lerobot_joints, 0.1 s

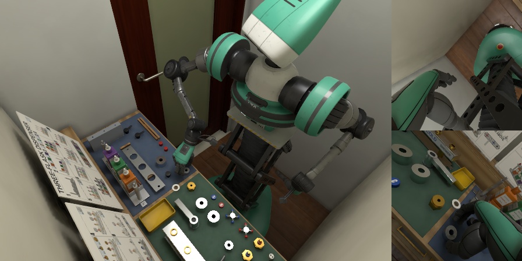R joints 21 59 -63 133 9 -67 66, 333 -132 889, 0 0 -100, 98 17 0, 42, tips 15 18 124, 24 75 125, 6 75 125, -10 40 66, -22 39 60. L joints -57 16 9 136 -149 103 -89, 26 209 834, -37 -74 -56, 25 -66 71, 96, tips 15 12 123, 21 -106 124, 4 -106 125, -13 -107 122, -28 -104 102. Torso joints 368. Base. Camera 716 332 1846, -45 -47 -76, -72 70 0
{"right_j1.pos": 21.4, "right_j2.pos": 58.9, "right_j3.pos": -63.2, "right_j4.pos": 132.7, "right_j5.pos": 8.6, "right_j6.pos": -67.0, "right_j7.pos": 65.7, "right_grip.pos": 44, "right_thumb_x.pos": 14.9, "right_thumb_y.pos": 18.0, "right_thumb_z.pos": 124.2, "right_index_x.pos": 23.7, "right_index_y.pos": 75.2, "right_index_z.pos": 125.2, "right_middle_x.pos": 6.3, "right_middle_y.pos": 75.1, "right_middle_z.pos": 125.3, "right_ring_x.pos": -10.2, "right_ring_y.pos": 39.9, "right_ring_z.pos": 66.2, "right_little_x.pos": -21.6, "right_little_y.pos": 38.7, "right_little_z.pos": 59.7, "left_j1.pos": -56.8, "left_j2.pos": 16.4, "left_j3.pos": 9.3, "left_j4.pos": 135.5, "left_j5.pos": -149.0, "left_j6.pos": 103.1, "left_j7.pos": -88.7, "left_grip.pos": 100, "left_thumb_x.pos": 15.1, "left_thumb_y.pos": 12.0, "left_thumb_z.pos": 123.1, "left_index_x.pos": 21.1, "left_index_y.pos": -105.7, "left_index_z.pos": 124.2, "left_middle_x.pos": 4.0, "left_middle_y.pos": -106.2, "left_middle_z.pos": 125.3, "left_ring_x.pos": -12.6, "left_ring_y.pos": -106.9, "left_ring_z.pos": 121.5, "left_little_x.pos": -28.2, "left_little_y.pos": -104.4, "left_little_z.pos": 102.2, "t1.pos": 368.1, "forward.pos": 0.0, "left.pos": 0.0, "turn_left.pos": 0.0}

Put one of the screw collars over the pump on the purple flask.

{"right_j1.pos": 20.1, "right_j2.pos": 58.2, "right_j3.pos": -63.9, "right_j4.pos": 130.5, "right_j5.pos": 6.5, "right_j6.pos": -64.9, "right_j7.pos": 66.3, "right_grip.pos": 35, "right_thumb_x.pos": 14.9, "right_thumb_y.pos": 22.9, "right_thumb_z.pos": 124.2, "right_index_x.pos": 23.7, "right_index_y.pos": 71.1, "right_index_z.pos": 125.2, "right_middle_x.pos": 6.3, "right_middle_y.pos": 69.9, "right_middle_z.pos": 125.3, "right_ring_x.pos": -10.2, "right_ring_y.pos": 39.8, "right_ring_z.pos": 66.2, "right_little_x.pos": -21.1, "right_little_y.pos": 38.8, "right_little_z.pos": 59.2, "left_j1.pos": -56.8, "left_j2.pos": 16.4, "left_j3.pos": 9.3, "left_j4.pos": 135.5, "left_j5.pos": -149.0, "left_j6.pos": 103.1, "left_j7.pos": -88.7, "left_grip.pos": 100, "left_thumb_x.pos": 15.0, "left_thumb_y.pos": 12.0, "left_thumb_z.pos": 123.1, "left_index_x.pos": 21.1, "left_index_y.pos": -105.6, "left_index_z.pos": 124.2, "left_middle_x.pos": 4.0, "left_middle_y.pos": -106.2, "left_middle_z.pos": 125.3, "left_ring_x.pos": -12.6, "left_ring_y.pos": -106.9, "left_ring_z.pos": 121.5, "left_little_x.pos": -28.2, "left_little_y.pos": -104.4, "left_little_z.pos": 102.2, "t1.pos": 368.1, "forward.pos": -0.1, "left.pos": 0.1, "turn_left.pos": 0.0}
